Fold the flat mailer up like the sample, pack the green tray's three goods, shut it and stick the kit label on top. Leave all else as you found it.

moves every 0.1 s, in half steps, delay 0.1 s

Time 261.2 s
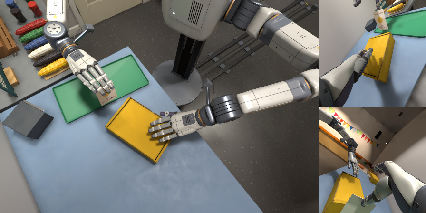C569 R461629319549570448548429449096t515489623i521605624m504606625r488607622l473601604e413609434 L530655290494600499599506516029t556396574i526357596m504347602r482356598l460377585e633596317

Rt501501500 L590452483500488500500
Rt501503501 L593456489500486500500e571514549
Rt500504501 L593456489499486499500
L588458490500486497500
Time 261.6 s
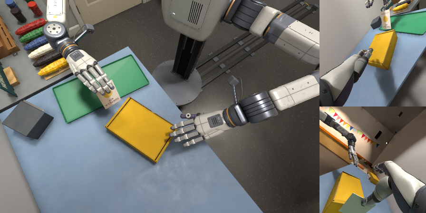C569 R461629319549570448548429449096t516491623i521605624m504606625r488607622l473601604e413609434 L548646287494600498597506524029t556396574i526357596m504347602r482356598l460377585e648600327

L578464491501488499500
L558472493501490499500
L537482496500494500500
R500500500 L517492498
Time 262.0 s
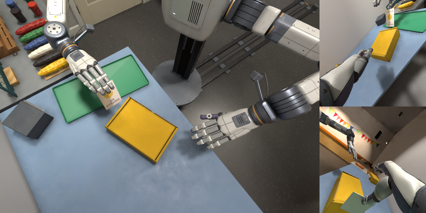C569 R461629319549570448548429449096t516493623i521605624m504606625r488607622l473601604e413609434 L561640285495600498595506531029t556396574i526357596m504347602r482356598l460377585e656605334

hold
hold
hold
L500500500
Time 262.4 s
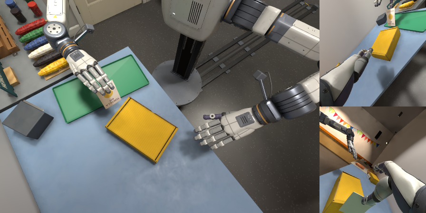C569 R461629319549570449548429449096t516493623i521605624m504606625r488607622l473601604e413609434 L561640285495600498595506531029t556396574i526357596m504347602r482356598l460377585e656605334

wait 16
Rt499500500
hold
hold
hold
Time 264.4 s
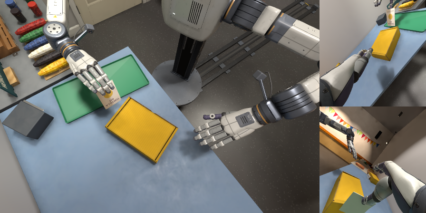C569 R461629319549570449548429449096t515493623i521605624m504606625r488607622l472602603e413609434 L561640285495600498595505531029t556396574i526357596m504347602r482356598l460377585e656605334

hold
hold
Rt501500500
hold
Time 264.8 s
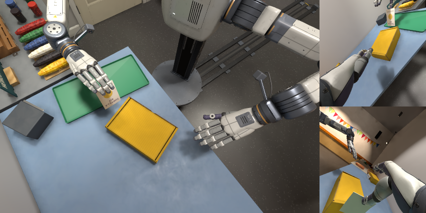C569 R461629319549570449548429449096t515493623i521605624m504606625r488607622l472603603e413609434 L561640285495600498595505531029t556396574i526357596m504347602r482356598l460377585e656605334

hold
hold
hold
hold
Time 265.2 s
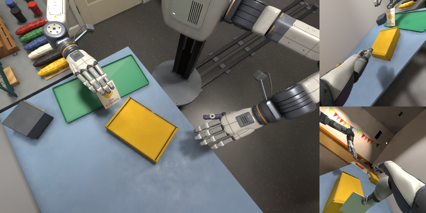C569 R461629319549570449548429449096t516493623i521605624m504606625r488607622l472603603e413609434 L561640285495600498595505531029t556396574i526357596m504347602r482356598l460377585e656605334

hold
hold
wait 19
Rt499500500
hold
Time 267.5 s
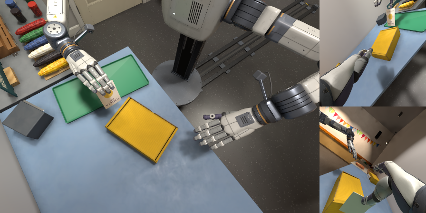C569 R461629319549570449548429449096t516493623i521605624m504606625r488607622l472603603e413609434 L561640285495600498595505531029t556396574i526357596m504347602r482356598l460377585e656605334

hold
hold
hold
hold
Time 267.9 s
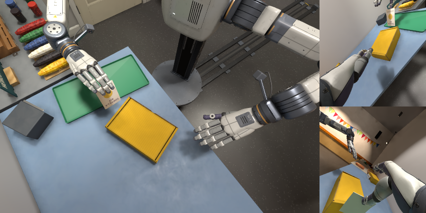C569 R461629319549570449548429449096t515493623i521605624m504606625r488607622l472603603e413609434 L561640285495600498595505531029t556396574i526357596m504347602r482356598l460377585e656605334

Rt501500500
hold
hold
hold
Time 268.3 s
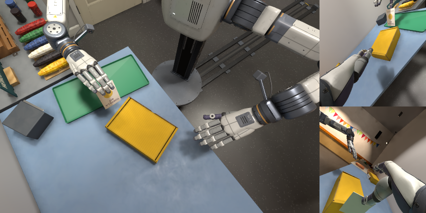C569 R461629319549570448548429449096t516493623i521605624m504606625r488607622l472603603e413609434 L561640285495600498595505531029t556396574i526357596m504347602r482356598l460377585e656605334

hold
hold
hold
hold
hold
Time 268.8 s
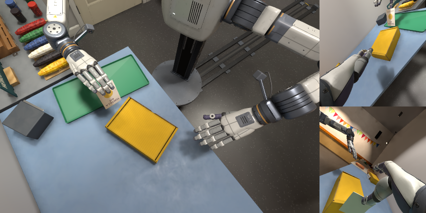C569 R461629319549570449548429449096t516493623i521605624m504606625r488607622l472603603e413609434 L561640285495600498595505531029t556396574i526357596m504347602r482356598l460377585e656605334

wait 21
Rt499500500
hold
hold
R505494493497496497500 L499500499
R509488483495492494500 L496502498
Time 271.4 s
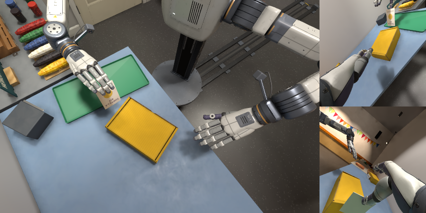C569 R461629319549570449548429449096t515493623i521605624m504606625r488607622l472603603e413609434 L561640285495600498595505531029t556396574i526357596m504347602r482356598l460377585e656605334

R521478467491484490500 L493506498
R531468453487478485500t501500500 L490508498500502500500
R541462441482474481500 L487510498500504500500
R548464434483476478500 L483514496500504500500
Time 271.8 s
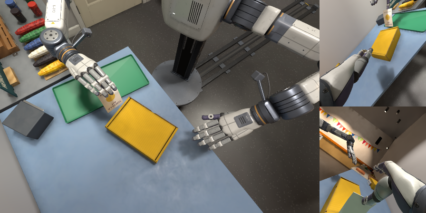C569 R465624313558564450548423458096t515493623i521605624m504606625r488607622l472603603e415612426 L560640285495600498595505531029t556396574i526357596m504347602r482356598l460377585e655605333

R567482434487482482500 L478516496500506500500
R582498433489490485500 L475518496500506500500
R592510435492498488500 L473520497500508500500
R591518439493502490500 L470520497500508500500
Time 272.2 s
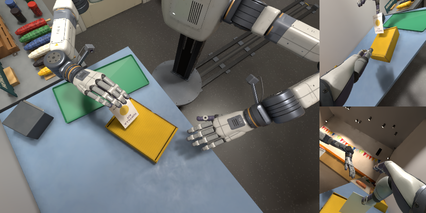C569 R481620299573550453542413473096t516493623i521605624m504606625r488607622l472603603e425621404 L555644284495600499596505527029t556396574i526357596m504347602r482356598l460377585e652602330

R569530454495502494500 L470522497500508500500
R544542471 L469522496500506500500
R516546488 L470522497500506500500e475486482
R503548500 L468520497500508500500
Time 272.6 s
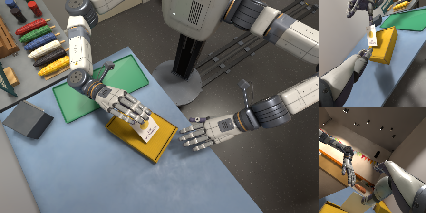C569 R493625291574546451538411475096t516493623i521605624m504606625r488607622l472603603e431626397 L550648284495600499597505522029t556396574i526357596m504347602r482356598l460377585e648601327

R494546505 L470520497500508500500
R490544507 L470522497500508500500
R487542506 L472522496499506501500
R485542508 L472520496499506501500
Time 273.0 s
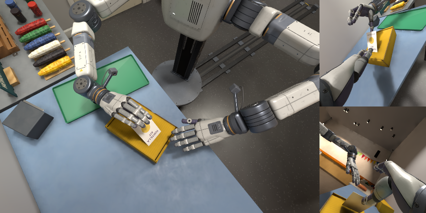C569 R492635291574546451538411475096t516493623i521605624m504606625r488607622l472603603e432632398 L543653283495600500599505516029t556396574i526357596m504347602r482356598l460377585e641599322

R485540511e497514511 L476518497500506500500
R484538512e497512511 L480514499
R482536513 L485512498500504500500
R481532512 L487508498
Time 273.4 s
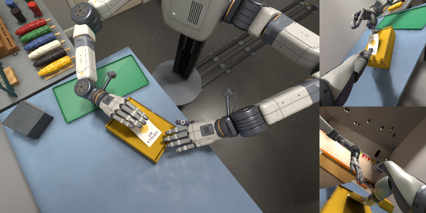C569 R489643293574546451538411475096t516493623i521605624m504606625r488607622l472603603e431636400 L539656282495600500599505513029t556396574i526357596m504347602r482356598l460377585e637599319

R485524511 L493506498
R490514507 L491504502
R494506503t499500500 L477504513
L461508525
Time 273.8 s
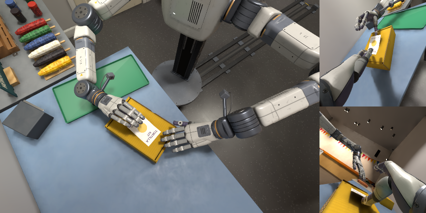C569 R487647295574546451538411475096t516493623i521605624m504606625r488607622l472603603e431637401 L537657282495600500599505512029t556396574i526357596m504347602r482356598l460377585e636598318

L455514530
L460520528500502500500
Rt499497500 L472524520e478494490
Rt500495500 L482528513
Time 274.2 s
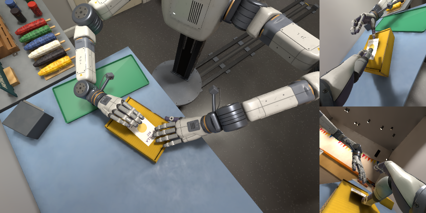C569 R486647295574546451538411475096t515493623i521605624m504606625r488607622l472603603e431637401 L528660288495600500599505511029t556396574i526357596m504347602r482356598l460377585e630597315

L490536507
L494544503
Rt500499500 L500548500
L500540500
